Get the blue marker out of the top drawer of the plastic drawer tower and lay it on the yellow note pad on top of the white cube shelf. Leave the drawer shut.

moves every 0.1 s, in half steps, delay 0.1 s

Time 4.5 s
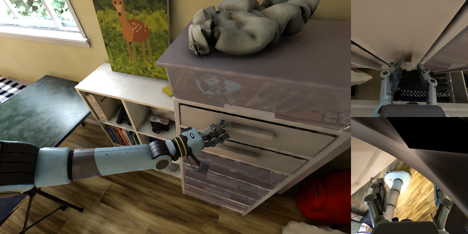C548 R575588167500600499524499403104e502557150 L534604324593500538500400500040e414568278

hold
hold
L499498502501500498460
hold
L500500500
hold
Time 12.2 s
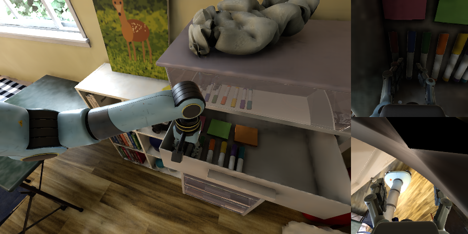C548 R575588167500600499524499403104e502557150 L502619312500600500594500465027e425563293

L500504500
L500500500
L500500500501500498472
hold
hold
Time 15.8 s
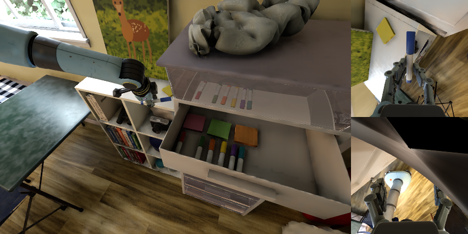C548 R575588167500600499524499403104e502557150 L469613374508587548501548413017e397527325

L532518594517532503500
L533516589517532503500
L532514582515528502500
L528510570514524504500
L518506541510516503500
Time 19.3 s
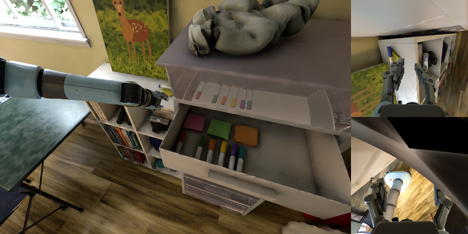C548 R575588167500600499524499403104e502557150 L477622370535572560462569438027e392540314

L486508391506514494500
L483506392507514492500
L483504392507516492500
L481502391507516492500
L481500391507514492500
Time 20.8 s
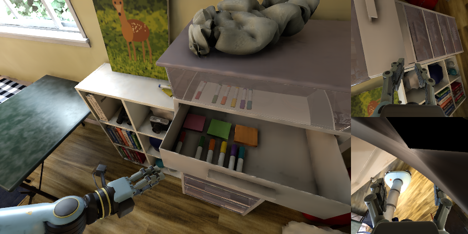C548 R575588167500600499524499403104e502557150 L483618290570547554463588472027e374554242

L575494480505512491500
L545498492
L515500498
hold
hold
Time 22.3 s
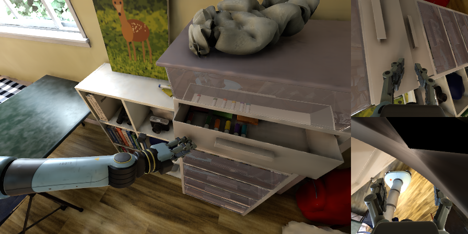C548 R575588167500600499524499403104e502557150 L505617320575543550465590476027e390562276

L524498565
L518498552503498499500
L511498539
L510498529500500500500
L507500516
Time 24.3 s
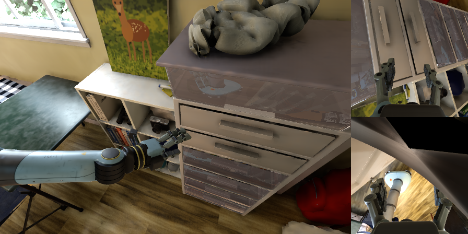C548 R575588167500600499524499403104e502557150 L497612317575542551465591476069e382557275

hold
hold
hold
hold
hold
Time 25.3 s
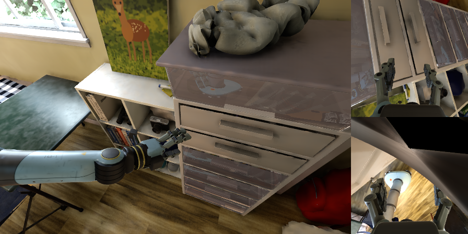C548 R575588167500600499524499403104e502557150 L497612317575542551465591476069e382557275

done
